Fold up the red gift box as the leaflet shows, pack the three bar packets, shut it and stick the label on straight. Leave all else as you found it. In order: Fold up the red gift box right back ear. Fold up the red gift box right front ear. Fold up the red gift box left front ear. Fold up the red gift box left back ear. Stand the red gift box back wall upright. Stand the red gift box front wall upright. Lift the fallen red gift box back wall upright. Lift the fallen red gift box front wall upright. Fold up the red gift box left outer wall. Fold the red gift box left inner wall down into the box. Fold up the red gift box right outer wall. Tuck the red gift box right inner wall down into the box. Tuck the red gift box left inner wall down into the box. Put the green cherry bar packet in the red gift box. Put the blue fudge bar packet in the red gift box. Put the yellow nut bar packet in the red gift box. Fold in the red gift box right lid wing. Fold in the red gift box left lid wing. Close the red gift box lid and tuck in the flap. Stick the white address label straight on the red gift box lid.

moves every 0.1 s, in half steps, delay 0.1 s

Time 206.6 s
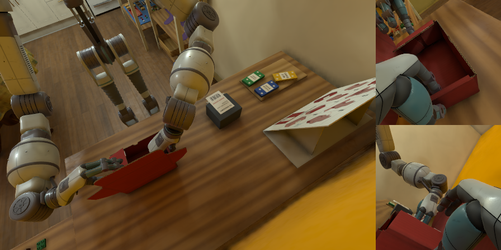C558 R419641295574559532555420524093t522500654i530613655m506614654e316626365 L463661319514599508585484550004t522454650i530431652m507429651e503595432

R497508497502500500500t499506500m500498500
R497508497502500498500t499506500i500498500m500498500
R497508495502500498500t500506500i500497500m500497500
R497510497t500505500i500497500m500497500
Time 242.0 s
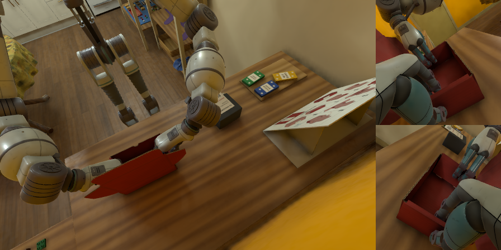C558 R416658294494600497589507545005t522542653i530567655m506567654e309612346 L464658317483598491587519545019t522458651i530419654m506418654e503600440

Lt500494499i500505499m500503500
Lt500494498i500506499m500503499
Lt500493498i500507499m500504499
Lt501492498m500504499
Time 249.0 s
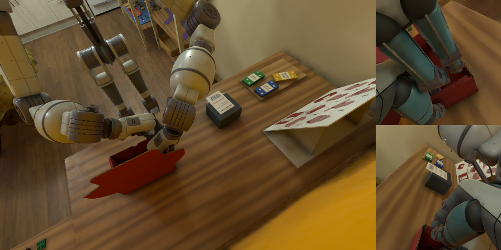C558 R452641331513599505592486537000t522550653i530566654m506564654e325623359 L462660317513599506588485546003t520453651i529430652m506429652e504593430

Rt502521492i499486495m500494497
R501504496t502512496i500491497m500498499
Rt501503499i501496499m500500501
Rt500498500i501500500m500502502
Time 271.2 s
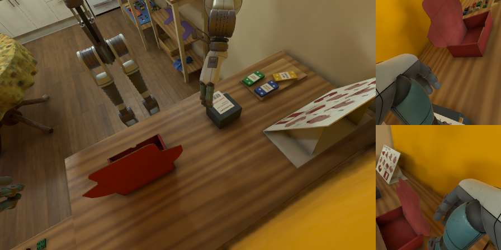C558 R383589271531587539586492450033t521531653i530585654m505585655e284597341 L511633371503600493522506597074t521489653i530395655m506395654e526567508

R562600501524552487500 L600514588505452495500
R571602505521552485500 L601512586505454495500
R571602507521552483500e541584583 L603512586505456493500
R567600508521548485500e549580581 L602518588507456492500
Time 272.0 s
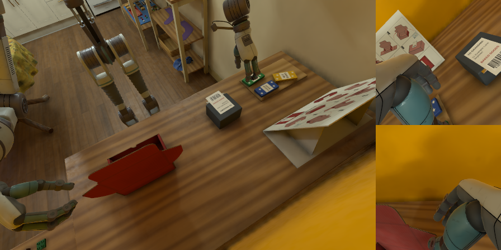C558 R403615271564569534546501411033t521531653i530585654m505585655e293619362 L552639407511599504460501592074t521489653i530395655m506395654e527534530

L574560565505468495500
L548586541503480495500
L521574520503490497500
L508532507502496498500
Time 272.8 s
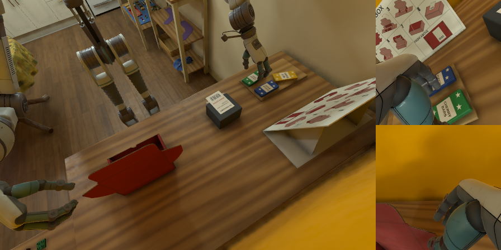C558 R403616271564569533546500411033t521531653i530585654m505585655e293619363 L566652419513599509442500582074t521489653i530395655m506395654e526536531

hold
R502498500
hold
hold
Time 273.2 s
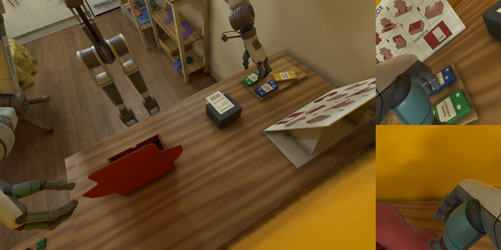C558 R404616271564569533546500411033t521531653i530585654m505585655e293619363 L566653419513599509442500582074t521489653i530395655m506395654e526537531

hold
hold
L506524501
L511548502
L507560503500502500500
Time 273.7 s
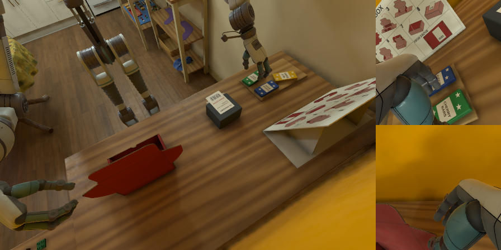C558 R403616271564569533546500411033t521531653i530585654m505585655e293619363 L566654419513599509442500582074t521489653i530395655m506395654e526538531

L506546501
L502528500
L500514500e501510494
hold
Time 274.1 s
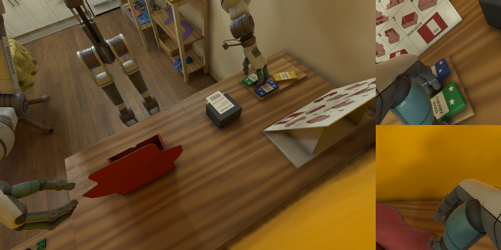C558 R404616271564569533546500411033t521531653i530585654m505585655e293619363 L568663419513599509443500582073t521489653i529396655m506395654e525546530

Lt500496500i501502500m500502500
Lt500492500i501505500m500505500
Lt500493500i501505500
Lt500495500i501505500m500505500
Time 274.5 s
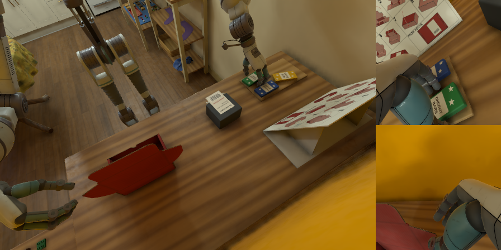C558 R403616271564569534546500411033t521531653i530585654m505585655e293619363 L568663419514599508443501582068t521486653i529397654m506397654e525546530

Lt500496500i501505500m500505500
Lm500505500
Lt500497500m500505500
Lt500497500m500505500
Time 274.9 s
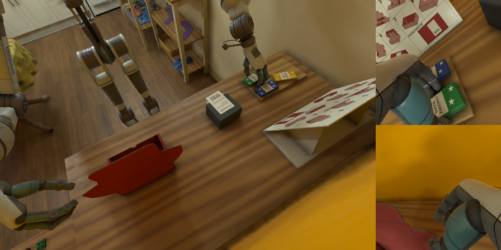C558 R403616271564569534546500411033t521531653i530585654m505585655e293619363 L568663419514599508443502582059t521480653i529398654m506404654e525546530

Lt500497500m500505500
Lt500501500m500499500
Lt500499500i500502501m500501500
Lt500495499i500504500m500502499
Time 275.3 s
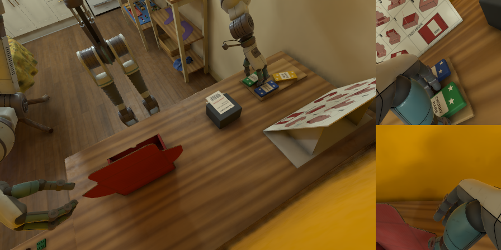C558 R403616271564569534546500411033t521531653i530585654m505585655e293619363 L568663419514599508443502582058t521480653i529398654m506406655e525546530

L497510503t500490499i500507500m500504499
Lt500490499i501508500m500504499
Lm500505499
Lt500491499i501508500
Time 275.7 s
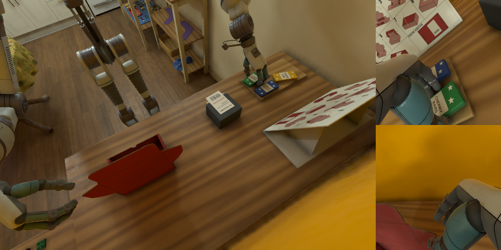C558 R403616271564569534546500411033t521531653i530585654m505585655e293619363 L568663419514599508443502582055t522478653i529398655m506406655e525546530

Lm500506499
Lt500490499
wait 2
L497506503
L497504503
hold
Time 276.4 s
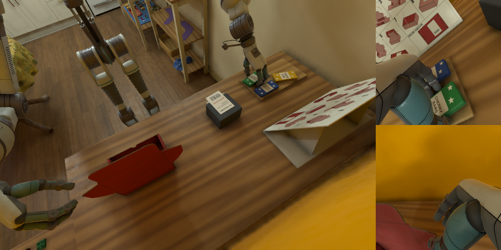C558 R403616271564569534546500411033t521531653i530585654m505585655e293619363 L567663419514599508443502582054t522477653i529400655m505407655e525546530

L498502502
L498492502t499490498i500505499m501508498
L498478502
L500444500
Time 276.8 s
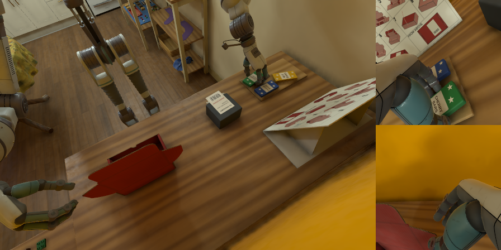C558 R403616271564569533546500411033t521531653i530585654m505585655e293619363 L567662419513599509443501582051t522476653i530404654m505406655e525545530

L498416500
L488398490500504500500
L469402478500508502500
L441424454500518502500
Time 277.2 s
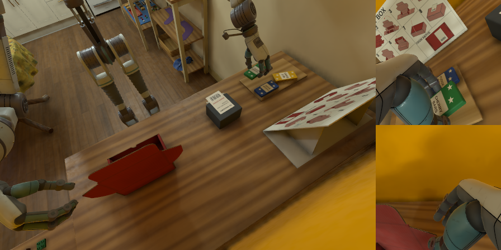C558 R404615271564569533546500411033t521531653i530585654m505585655e293619363 L567648418514599509444501583051t522477653i530405654m506407655e526532531

L415452433500528500500
R500502500 L398476418500534500500
L393484415500536500500
L391488414500536500500
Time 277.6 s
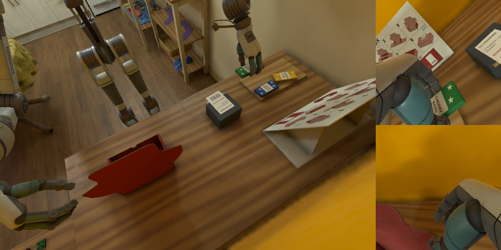C558 R403616271564569534546500411033t521531653i530585654m505585655e293619363 L551636406515599506458501591051t522477653i530405654m506407655e527532530

L393488413500536500500
L393490413500536500500
L393490413500536500500
L391492414500538500500e498588435
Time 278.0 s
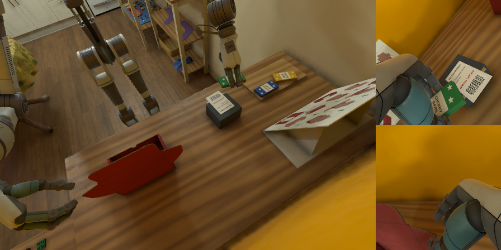C558 R403616271564570533546500411033t521531653i530585654m505585655e293619363 L530634389517599503482500598051t522477653i530405654m506407655e526551524

L390492412498538500500e498582425
L393494413498538498500
L393496413500538500500
L393498413500540500500
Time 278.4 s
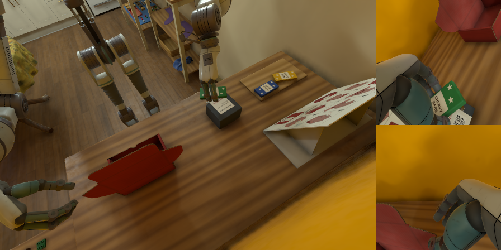C558 R403616271564570533546500411033t521531653i530585654m505585655e293619363 L508633371517598498508501600051t522477653i530405654m506407655e525569509

L393500413498540500500
L393504413498540500500
L393504415500542500500
L393504413500542500500
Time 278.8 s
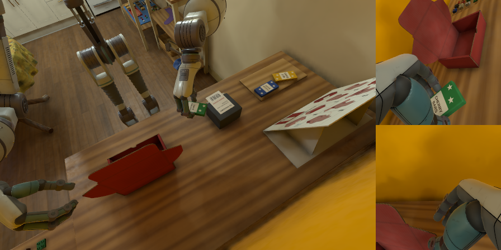C558 R403616271564570533546500411033t521531653i530585654m505585655e293619362 L486633353517598493535501594051t522477653i530405654m506407655e522583488

L393506413500542500500
L393508413498542500500
L393508415498544498500
L393508415498544498500
